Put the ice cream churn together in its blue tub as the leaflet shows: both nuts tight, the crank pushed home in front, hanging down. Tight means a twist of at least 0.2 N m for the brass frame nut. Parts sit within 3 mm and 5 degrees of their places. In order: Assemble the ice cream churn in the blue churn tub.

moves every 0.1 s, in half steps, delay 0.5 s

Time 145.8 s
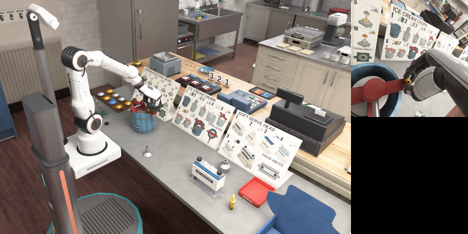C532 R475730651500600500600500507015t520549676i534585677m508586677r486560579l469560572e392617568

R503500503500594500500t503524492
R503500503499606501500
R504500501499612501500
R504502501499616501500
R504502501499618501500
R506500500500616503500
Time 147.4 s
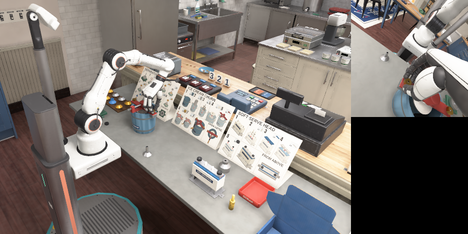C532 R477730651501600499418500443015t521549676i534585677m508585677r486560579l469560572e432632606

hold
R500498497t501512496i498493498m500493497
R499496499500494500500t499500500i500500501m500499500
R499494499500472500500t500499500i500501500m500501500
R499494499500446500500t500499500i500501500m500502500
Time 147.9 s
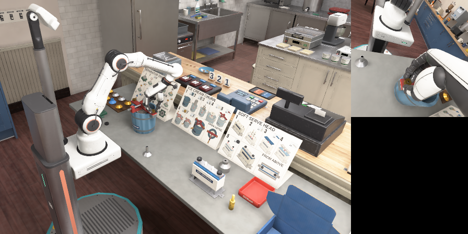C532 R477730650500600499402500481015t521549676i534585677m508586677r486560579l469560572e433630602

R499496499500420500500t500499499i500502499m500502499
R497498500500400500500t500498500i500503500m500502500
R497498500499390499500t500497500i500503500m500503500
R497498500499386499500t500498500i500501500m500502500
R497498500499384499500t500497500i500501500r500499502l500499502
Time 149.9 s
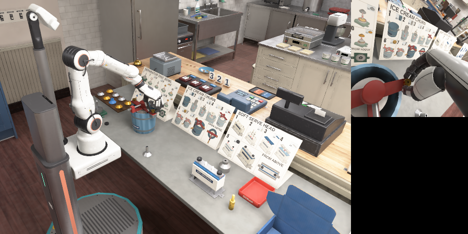C532 R476730650500600500600500507020t521545677i534586679m509587679r486557594l470555585e392617568

R504496498500526500500t502528489i497486495r500500496
R503496497500550500500r500501496l501501497
R503496497500576500500t502529489r500501496l500501497
R504496498500596500500
R504498498499606501500r499501496l500501497
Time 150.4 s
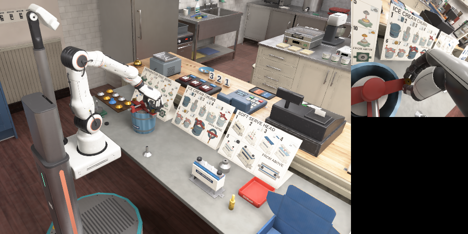C532 R475730650500600500600500504015t522549676i533586677m509586677r486557588l470557579e392617568

R504498498499612501500
R504498498497614500500t502529489m499488495r499501497l500501497
R504498498499616501500
R504498496500616503500t502528489i498487496r500502499l500501499
R503498494500614503500
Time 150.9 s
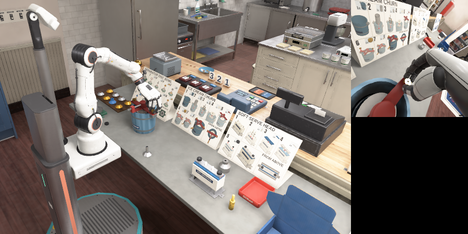C532 R475730651500600501577501437015t522549676i533585677m509585677r486558583l470558575e402618586

R503498494500616503500
R503498494500618503500
R503498494500612503500t503527490i498488496m499489495r499501499
R500498494501606501500
R500498494503588500500t504525491m500489495
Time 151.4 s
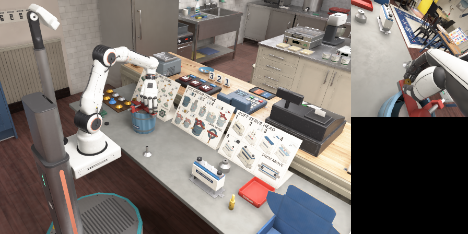C532 R476730651501600500479501402015t521549676i533585677m509586677r486560580l469560572e420627607

R500498494504566501500t503519494i498491497m500492497
R498496496504534501500t501507498i499497499m500497499
R498496496503506500500t500499500i500501500m500501500
R499496499501474501500i500501500m500501500
R499494499501446501500t501499500i500502500m500502500
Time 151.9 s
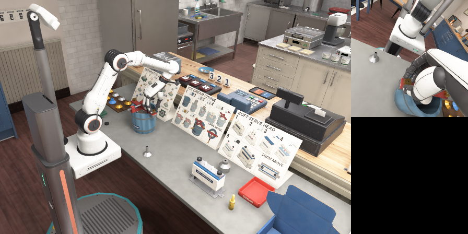C532 R477730651501600499406500466015t520549676i534585677m508585677r485561579l469560572e432631604

R497496500500420500500t501499500i500503500m500502500
R497498500500400500500t500496500i500504500m500504500
R496498502499388499500
R497498500499386499500i500501500m500501500r500500501l500500501
R497498500499384499500t500498500i500501500r500499502l500500504
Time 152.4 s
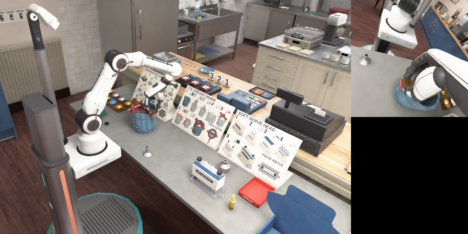C532 R477729650500600500408500460020t520546676i534587678m508588677r485561579l469560572e432631604

R499498499497384497500t501498500m501500500r501497509l500497507
R497496497497386497500r501498506l502495506
R496496499499386499500i500501500r500499503l502497506
R497498497500386500500r500498504l502498504
R497498497501386499500r500498505l500501504
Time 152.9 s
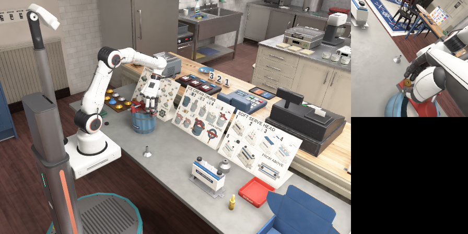C532 R476729651499600502488501401027t520542676i534590678m508591677r485560581l468560574e419626606

R496498496501392499500l500500502
R496498496501402499500t500502500i500499500m500498500r500501504l500501502
R498500496503420497500t500504500i500496500m500496500
R498500496503442497500
R499498499503468500500t500503500i500496500m500496500
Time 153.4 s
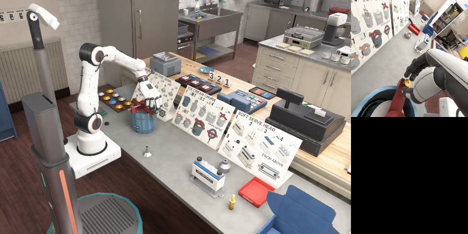C532 R476729650499600500588501453030t521541676i534592678m509591677r486556591l470555584e402618585

R500498500503490500500t500503500i500496500m500496500
Ri500496500
Rt501504499i499499499m500499499r500500499l501500499
R500500497501504499500t502516495i498494498m499494497r500500496l501500497
R501500499500524500500t503527491i498488496m499488495l501500496
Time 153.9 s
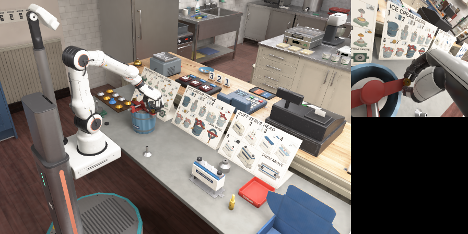C532 R476730650500600499600501507022t521545676i534588678m509587678r486557594l470556585e392617568

R501498499500550500500t503529489i498486495m499487494r500500496l501500496
R501500501500576500500t503529489i497485495m500488495r500500496l501501496
R503500503500596500500t503529489m500488495r499500496
R504498501499606501500r499501496l500501497
R504500501499612501500i498486495r500501496l500500497
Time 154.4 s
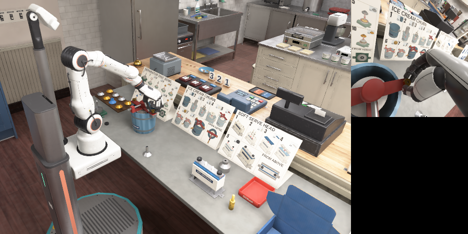C532 R476730650500600500600500494015t521548676i534585677m508583677r486557590l470556582e393616569

R504500501499616501500r500501496l500501497
R506500500497616503500
R504500498499614501500t506527490i497488496r499501497l500501497
R504500498500616503500t506526491i497489496m499488495r499502498
R506500497501616501500r500502498l500501498
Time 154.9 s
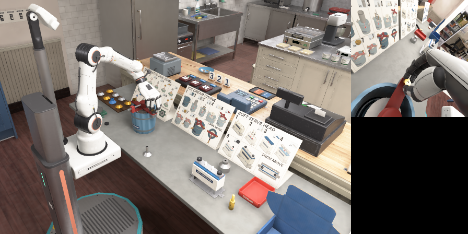C532 R476730650501600501562500421015t520548676i533584677m509584677r486557585l470557577e406619592

R506500497501614501500t505525491m500489495r500502499
R504500496501612501500t506525492r500502499
R504500496503606503500
R504500496504588501500
R503500494503564500500t504519494i498490497m499491497
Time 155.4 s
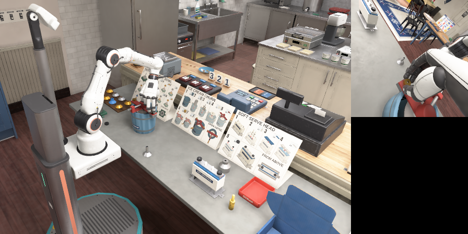C532 R476730651501600500457500410015t519548676i533585677m508584677r486559580l469559573e424629608

R501498496503536500500t501506498i499496499m500497499
R501498496503506500500t500499500i500501500m500501500
R501498496503474500500t500498500
R500496497503446500500t500498500i500501500m500501500
R500496500500420500500t500498500i500502500m500501500
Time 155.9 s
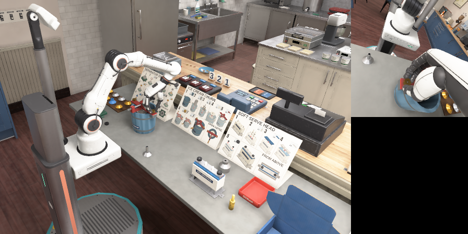C532 R476730651500600499403500475015t520548676i534585678m509584677r486561580l469559572e433631603

R500498500499400499500t500496500i500504500m500503500
R499498501499390499500t500497500i500503500m500503499
R497498500499386499500
R497498500499384499500r500499501l500499501
R496498499499384499500t501499500i500501500m500501500r500496504l501497504
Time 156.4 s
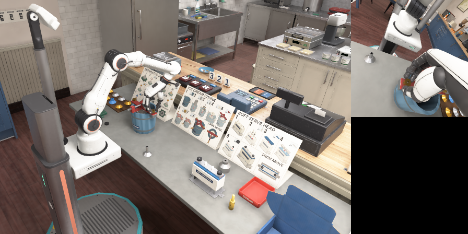C532 R477729650500600501422500437022t520545676i534588678m509588678r486561580l469559572e431631606

R497496497499384499500m500501501r500497509l501497508
R497496497499386499500m500501501r500500507l500500505
R497496497499384499500r500500504l501500503
R497496497500386497500r500500503l501500502
R497498497501392499500l500500502
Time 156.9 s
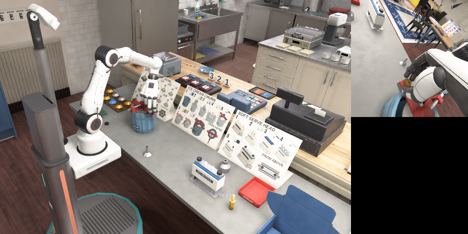C532 R476730651499600501520501402028t520542676i534591678m509591677r486558583l469557575e416625604

R497498497503402500500t500501501i500498500m500497500r500499505l500499505
R497500497503420500500t500503501i500496500m500495500
R498500496503442497500t501504500i500496500m500495500
R500498497503468497500t500505500i500495500m500495500l501500500
Rt500505500i500495500m500496500
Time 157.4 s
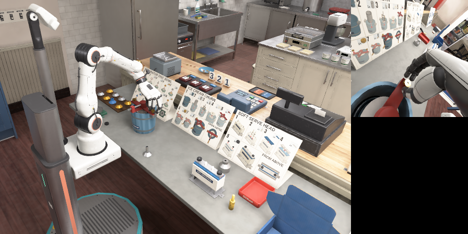C532 R476730650499600499596501471029t521541676i534591678m509592678r486558590l469557581e399617580

Rt500501500i499500500m500499500
Rt501511496i499496498m500495497r500501498l500500498
R500500500500504500500t502521492i498491496m499491495r500500496l500500496
R500500500500524500500t503523492i499489496m499490495r500500496l501501496
R500498500500550500500t503527490i498487496m499488495r500500496l501501496
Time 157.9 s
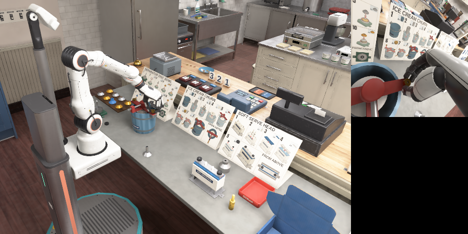C532 R476730650500600500600500507019t521545677i534586678m509585678r486557594l470555585e392617568

R501498501500576500500t504528489r500500496l501501496
R504498501500594500500t504529489i497486495m500489495r500500496
R504498501500606500500i497485495r499501496l500501497
R504498501499612501500i497486495m500490496r499501496l500501497
R504498501499616501500t504528490r500501496l500501497
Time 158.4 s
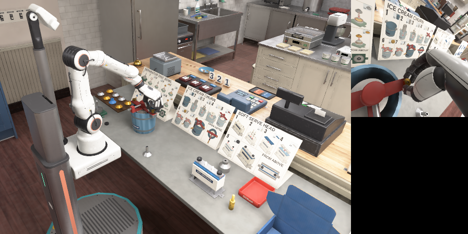C532 R475730650500600500599500488015t521548676i534585677m508582676r486557589l470556580e394616572

R506498500499616501500
R506500500499616501500t504525491i498488496m500491496r500502498l500501498
R506500500500616503500t504524492i498489496m500492496r499502498
R506500497501616501500t504523492
R506500497501614501500t504522493m500492497r499502498
